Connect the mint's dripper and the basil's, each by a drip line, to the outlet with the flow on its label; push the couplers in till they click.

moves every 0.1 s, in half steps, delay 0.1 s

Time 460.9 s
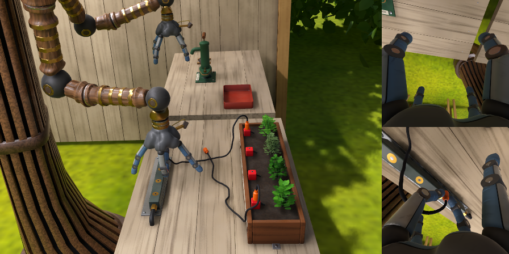C527 R460710573500600500495500400011t500486679i624500674m503516680r385500677e365638617 L461668778500600500578500437196t500610679i610500679m500390679r390500679e359622770

R462488413500500504500t500522486m497468478
R472498430
R480502452498500502500
R488502475
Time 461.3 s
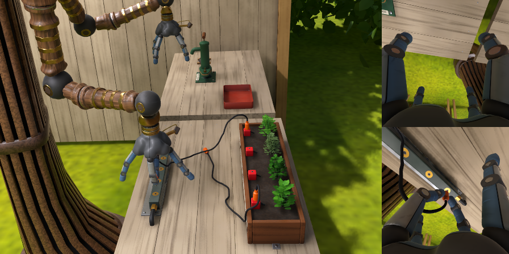C527 R453709557498600500495500400011t500486679i624500674m503516680r385500677e367639614 L461668778500600500578500437196t500610679i610500679m500390679r390500679e359622770

hold
hold
hold
hold
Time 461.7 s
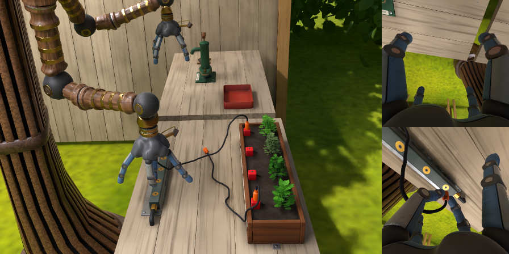C527 R453709557498600499495499400011t500486679i624500674m503516680r385500677e367639614 L461668778500600500578500437196t500610679i610500679m500390679r390500679e359622770

hold
hold
R498500498
R498504498500502498500
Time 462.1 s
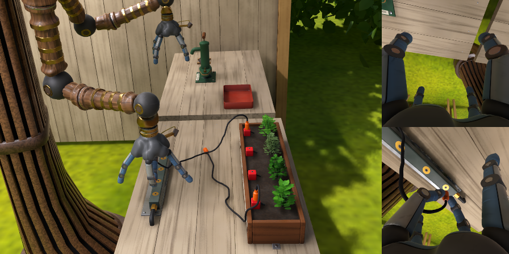C527 R453709557498600499495499400011t500486679i624500674m503516680r385500677e367639614 L461668778500600500578500437196t500610679i610500679m500390679r390500679e359622770

R498512498497502492500
R496520498497500488500
R496520498
R498516498500500496500
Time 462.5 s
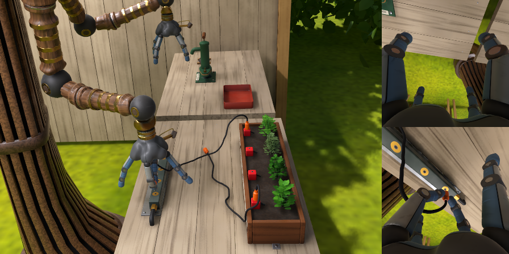C527 R453712557504600498494498400011t500486679i624500674m503516680r385500677e365638617 L461668778500600500578500437196t500610679i610500679m500390679r390500679e359622770

R500512498
R500512498
R498512498
R498512500
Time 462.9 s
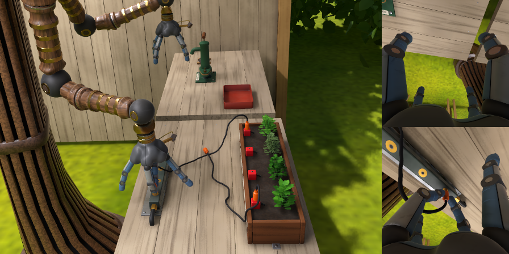C527 R453715557504600498494498400011t500486679i624500674m502516680r385500677e364638617 L461668778500600500578500437196t500610679i610500679m500390679r390500679e359622770

R498514498
R498514498
R498512498
hold
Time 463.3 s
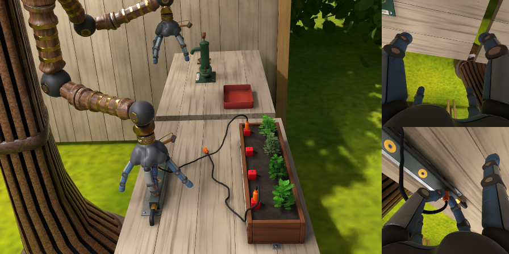C527 R453716557505600498494498400011t500487679i624500674m503517680r385500677e364638617 L460668778500600500578500437196t500610679i610500679m500390679r390500679e359622770

hold
R498514498t500525484i506500496m497462473r499500499
R496518498t500535472m498449454r498500499
R496522498t500538469m497446449
R496526498m497446448r499500500
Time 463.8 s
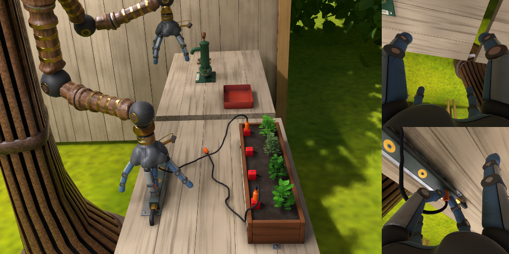C527 R453717557505600498494498400010t500487678i625500674m503517680r384500676e364638617 L460668778500600500578500437196t500610679i610500679m500390679r390500679e360622770

R496526498i504500497r501500501
R494532499
R494532499
hold
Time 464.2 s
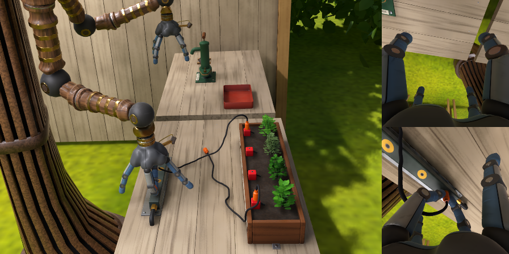C527 R453718557505600497494498400009t500488677i624500674m504517679r384500677e364638617 L460668778500600500578500437196t500610679i610500679m500390679r390500679e360622770

hold
hold
R496516496
R499504494
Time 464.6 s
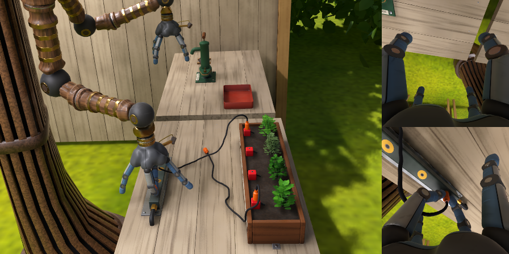C527 R453718557505600497494498400009t500488677i623500675m504517679r384500677e364638617 L460668778500600500578500437196t500610679i610500679m500390679r390500679e360622770

R499498494
R498494496500500500500
R498494496
hold
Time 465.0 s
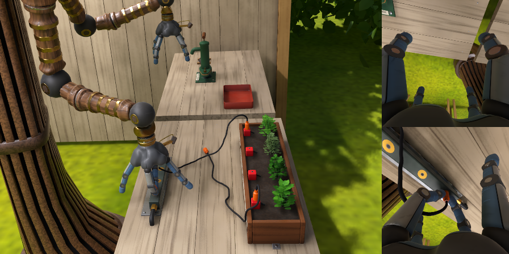C527 R453717557504600498494498400010t500488678i623500675m504517680r384500677e364638617 L461668778500600500578500437196t500610679i610500679m500390679r390500679e360622770

hold
hold
R500498496t500537471i506500497m496446450
R500500496t500527480i509500494m496457465r493500496
Rt500505494i515500490m496484488r483500491
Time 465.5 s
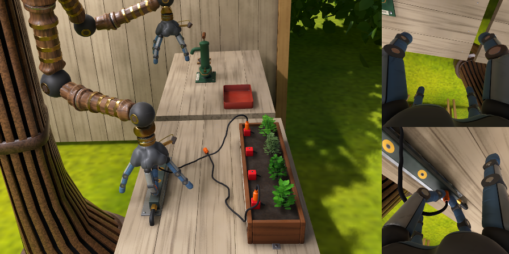C527 R453717557504600498494498400010t500488678i627500672m504517680r383500677e364638617 L461668778500600500578500437196t500610679i610500679m500390679r390500679e359622770

Rt500490500i518500486m496505498r472500482
Rt500488501m496509499r477500484
Rt500489502i509500492m496510501r488500491
R498500498t500494502r495500495
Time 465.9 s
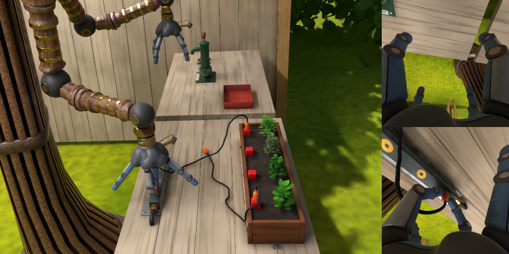C527 R453717557504600498494498400028t500476679i644500659m500523678r357500660e364638617 L461668778500600500578500437196t500610679i610500679m500390679r390500679e359622770

R498494498t500499501m500502501
R498472498t500501500
R498446500e505500506
R498420500m500499500e506500503
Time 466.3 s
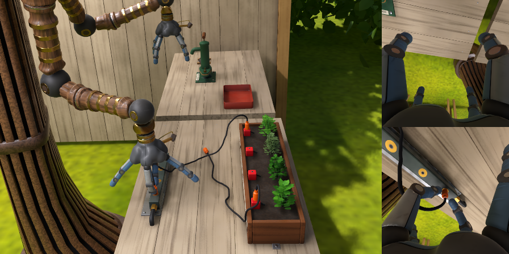C527 R453711557505600498494498400032t500475679i646500657m500525679r354500657e364638618 L461668778500600500578500437196t500610679i610500679m500390679r390500679e359622770

R503404506e506502495
R514398523500496502500e509502489
R528410546500486502500
R543448575502468502500
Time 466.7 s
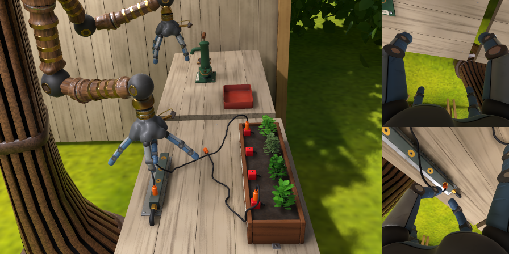C527 R457688565505600497502497400031t500475679i646500657m500525679r354500657e365638617 L460668778500600500578500437196t500610679i610500679m500390679r390500679e359622770

R555482598502450502500
R557498601500438502500
R555504598502432502500
R550506590502430502500
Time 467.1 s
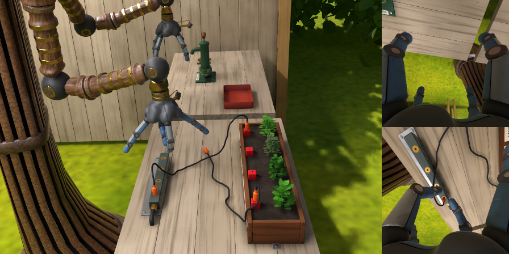C527 R468688585503600499543498410031t500475679i646500657m500525679r354500657e367639611 L461668778500600500578500437196t500610679i610500679m500390679r390500679e359622770

R548506586502430502500
R545506582502432500500
R545504580502432500500
R547504582502430502500
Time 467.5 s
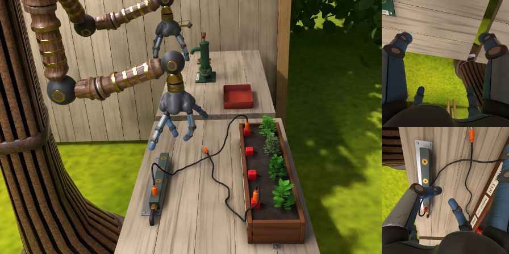C527 R479689604502600500583499444031t500475679i646500657m500525679r354500657e376640603 L461668778500600500578500437196t500610679i610500679m500390679r390500679e359622770

R550504584500430500500
R550504588500432500500
R550508592502434500500
R552522594502436500500
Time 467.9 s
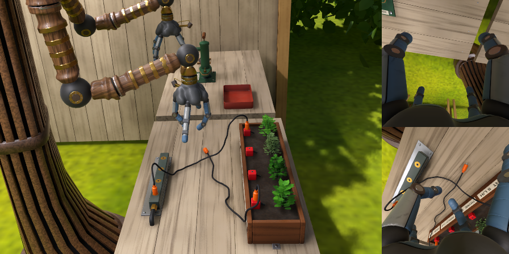C527 R490691625500600499600500495031t500475679i646500657m500525679r354500657e392639595 L461668778500600500578500437196t500610679i610500679m500390679r390500679e359622770

R550542588502444500500e592482470
R536574561502460500500e566484480
R521600530504476500500e534492493
R507604511504490498500e512496501
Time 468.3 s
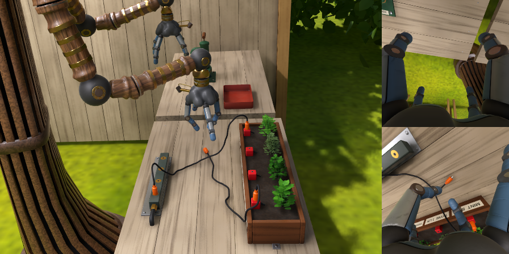C527 R499707639499600499596502527031t500475679i646500657m500525679r354500657e407636591 L461668778500600500578500437196t500610679i610500679m500390679r390500679e359622770

R500590500e504498502
R496568496e504498502
R498546496
R500522496
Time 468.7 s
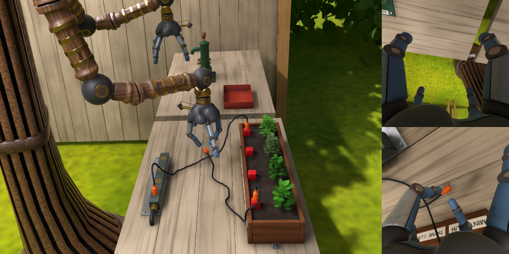C527 R499723640499600499596501528031t500475679i646500657m500525679r354500657e408636591 L460668778500600500578500437196t500610679i610500679m500390679r390500679e359622770

hold
hold
hold
R498500498
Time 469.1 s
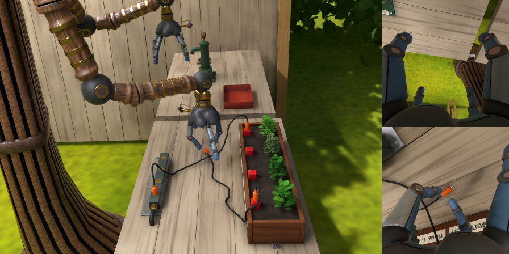C527 R499723640500600500596500528031t500475679i646500657m500525679r354500657e408636591 L461668778500600500578500437196t500610679i610500679m500390679r390500679e359622770

hold
R498500496
R498500496
hold
hold
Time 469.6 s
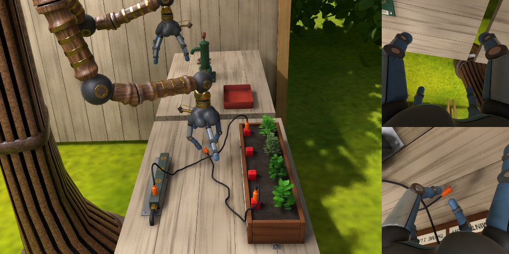C527 R499724639500600500596500528031t500475679i646500657m500525679r354500657e407636591 L461668778500600500578500437196t500610679i610500679m500390679r390500679e359622770

R499508506500502500500
R499518510502504500500
R501518506502504500500
R500516502
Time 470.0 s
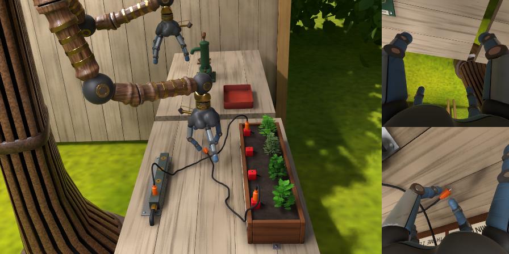C527 R499727641500600500597500525031t500475679i646500657m500525679r354500657e409636591 L461668778500600500578500437196t500610679i610500679m500390679r390500679e359622770

R498512500
R498508498
hold
hold
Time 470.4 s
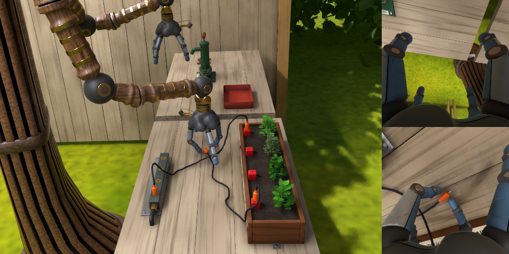C527 R499729641500600500597500525031t500475679i646500657m500525679r354500657e409635592 L461668778500600500578500437196t500610679i610500679m500390679r390500679e359622770

Rt500503500m500497500
Rt500505500m500495500
Rt500505500m500495500
Rt500506500m500494500
Rt500505500m500494500
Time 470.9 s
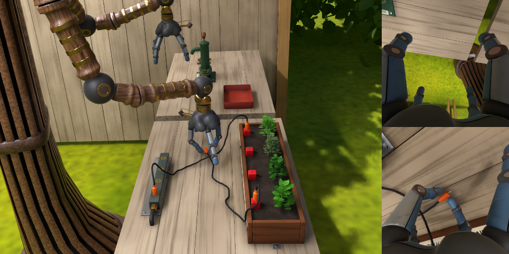C527 R499729641500600501597500525020t500480679i646500657m500520679r354500657e409635592 L461668778500600500578500437196t500610679i610500679m500390679r390500679e359622770

Rt500506500m500494500
Rt500506499m500494499
Rt500503498i499500501m500495497r501500501
Rt500505496i495500504m500491494r504500504
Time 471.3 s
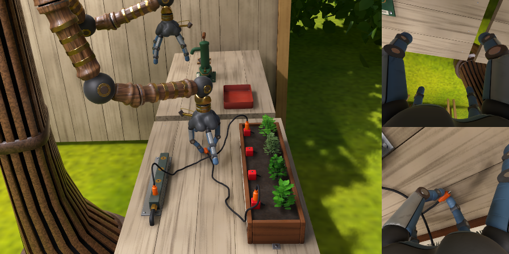C527 R499729641500600501597500525013t500484680i646500657m500517681r354500657e409635592 L461668778500600500578500437196t500610679i610500679m500390679r390500679e359622770

Ri492500506m500490494r507500506
Rt500506497i492500506r508500506
Ri492500506m500491496r508500506
Ri493500505r508500506
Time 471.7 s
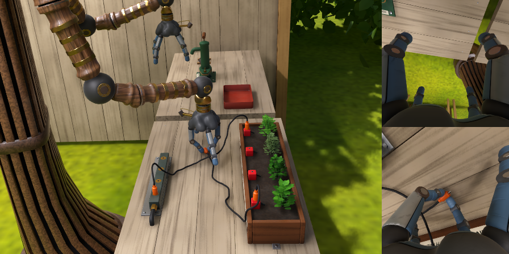C527 R499729641500600501597500525013t500484679i638500663m500516679r362500663e409635592 L461668778500600500578500437196t500610679i610500679m500390679r390500679e359622770

Ri493500505r508500505
Ri493500505r508500505
Ri493500504r508500505
Ri493500504r507500504
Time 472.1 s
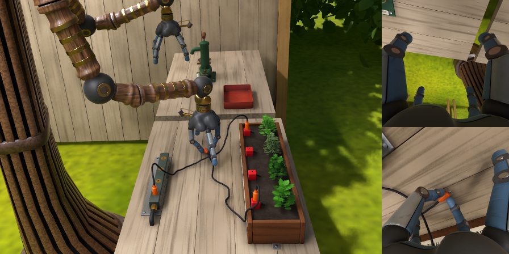C527 R499729641500600501597500525013t500484679i630500669m500516679r371500670e409635592 L461668778500600500578500437196t500610679i610500679m500390679r390500679e359622770

Ri493500504r507500504
R500498496
hold
hold
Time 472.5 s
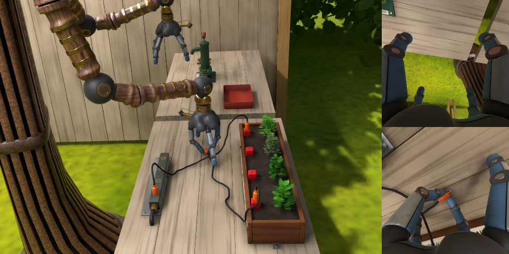C527 R499729641500600501597500525013t500484679i622500674m500516679r378500674e409635592 L461668778500600500578500437196t500610679i610500679m500390679r390500679e359622770

R498498498
hold
R498488498
R498472498
R498452498
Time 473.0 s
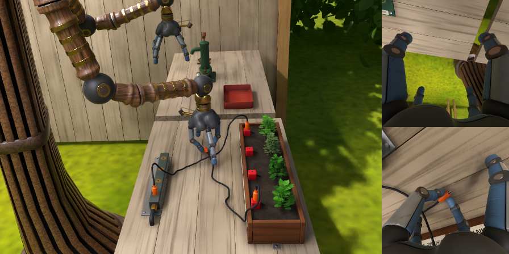C527 R499726641500600501597500525013t500484679i622500674m500516679r378500674e408636592 L461668778500600500578500437196t500610679i610500679m500390679r390500679e359622770

R498430498
R498412498
R498398498
R489398487498510502500
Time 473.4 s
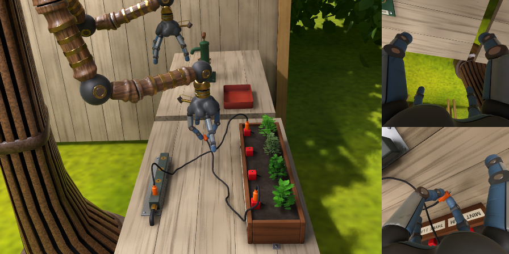C527 R499707641501600501597499525013t500484679i622500674m500516679r378500674e406636592 L461668778500600500578500437196t500610679i610500679m500390679r390500679e359622770

R473412470498526502500
R460442459500540500500
R456482452500554500500
R456508452498564502500
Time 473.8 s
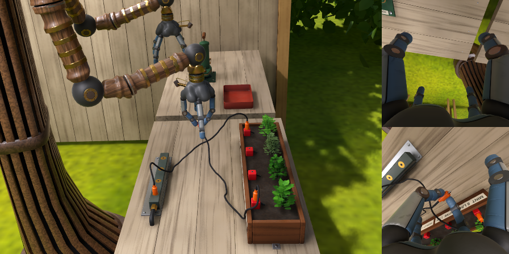C527 R492694633501600501600499496013t500484679i622500674m500516679r378500674e395639594 L461668778500600500578500437196t500610679i610500679m500390679r390500679e359622770

R460518455498566502500
R464520459498564502500
R464520461500564500500
R467520463500564500500
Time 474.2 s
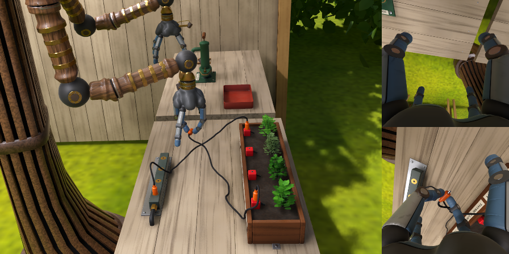C527 R484698624500600501585500448013t500484679i622500674m501516679r378500674e382640599 L461668778500600500578500437196t500610679i610500679m500390679r390500679e359622770

R465518463498564500500
R465518463498562500500e460500528
R466518461500562500500e463498531
R464518459500564500500i499500501m497491495e465496531
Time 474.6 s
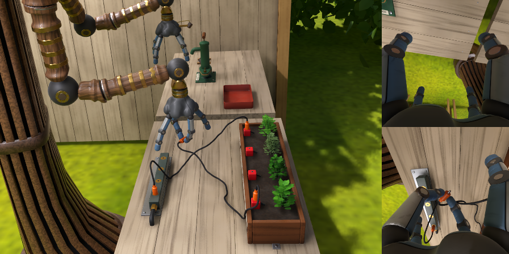C527 R476703616500600501550500413013t500484679i622500674m501516679r378500674e372640605 L460668778500600500578500437196t500610679i610500679m500390679r390500679e359622770

R462520457498564500500
R458524456498560500500
R455526450500558500500
R458526454500544500500
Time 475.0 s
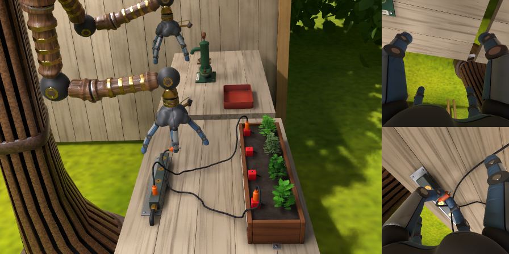C527 R467708606501600501504501400012t500484679i621500675m499516679r378500674e363638613 L461668778500600500578500437196t500610679i610500679m500390679r390500679e359622770

R467524465498520500500
R480518478498506500500
hold
hold
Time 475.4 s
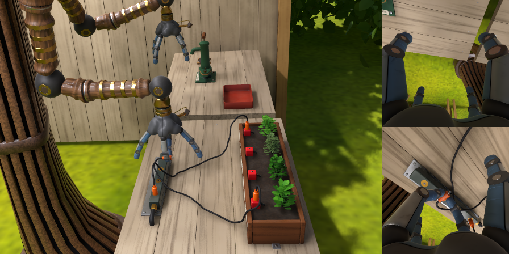C527 R463712601501600500494500400012t500484679i621500675m499516679r378500674e359637617 L461668778500600500578500437196t500610679i610500679m500390679r390500679e359622770

hold
hold
hold
hold
Rm500491496
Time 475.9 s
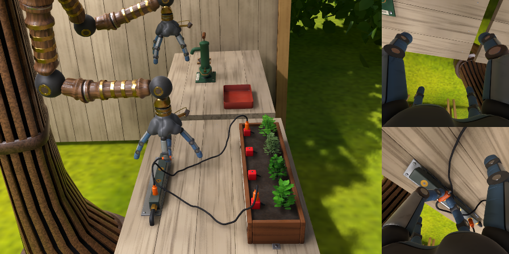C527 R463712601501600500494500400012t500484679i621500675m499516679r378500674e359637616 L461668778500600500578500437196t500610679i610500679m500390679r390500679e359622770

R498500498
R499500508
R498502524500498502500
R499506534
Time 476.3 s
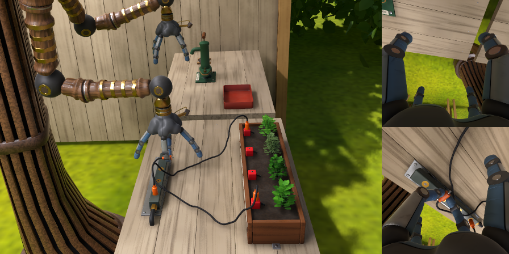C527 R463712604500600500495500400012t500484679i621500675m500516680r378500674e359637616 L461668778500600500578500437196t500610679i610500679m500390679r390500679e359622770

R501510534
R500514528
R499518516
R499520506
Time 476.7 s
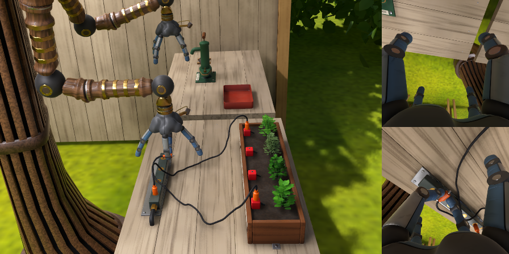C527 R463716610499600499495499400012t500484679i621500675m500516680r378500674e359637616 L461668778500600500578500437196t500610679i610500679m500390679r390500679e359622770

R498522500
R500518498
R504512498
R502512498
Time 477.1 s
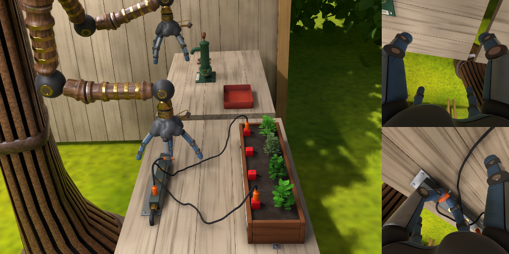C527 R463719611500600500495500400012t500484679i621500675m500516680r378500674e360638616 L461668778500600500578500437196t500610679i610500679m500390679r390500679e359622770

R502514498
R500514496
R496512496
R494512499
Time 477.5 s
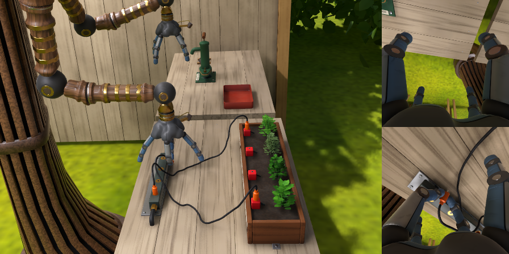C527 R464722611499600500495500400013t500484679i621500675m500516680r378500674e361638615 L461668778500600500578500437196t500610679i610500679m500390679r390500679e359622770

R494510499i501500499m499491495
R492506499r499500500
R490504499r499500500e497498510
R488502497r501500500
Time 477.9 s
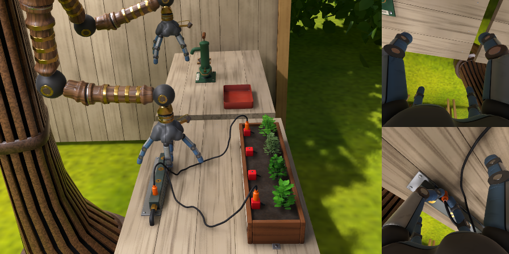C527 R463724611500600500495500400013t500484679i622500674m502516680r377500674e360637616 L461668778500600500578500437196t500610679i610500679m500390679r390500679e359622770

R486502499
R488500499
hold
hold
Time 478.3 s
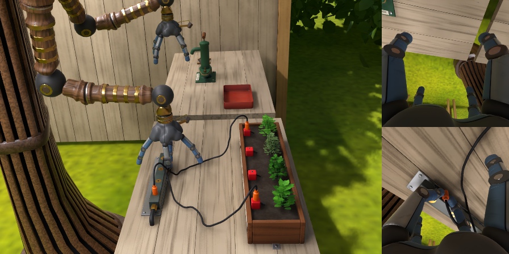C527 R462724611500600500495500400013t500484679i622500674m504516680r379500674e359637617 L461668778500600500578500437196t500610679i610500679m500390679r390500679e359622770

hold
Rt500509496i501500500m496488494r498500500
Rt500515492i502500499m496479488r497500499
R498500498t500521487i499500500m496470480r499500500
R506500497t500521487i496500502r504500502
